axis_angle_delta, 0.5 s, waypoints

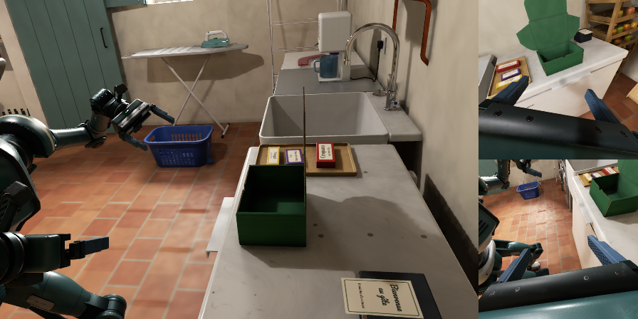R 353 -273 189, 21 81 -54, 97 -22 5, 110. L 445 199 193, 77 -51 -38, -63 -70 -34, 110. Base. Camera 629 -771 554, 4 90 -44, 99 -9 -9

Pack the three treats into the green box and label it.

right position: 0.0 0.0 3.8
left position: 0.0 0.0 3.9
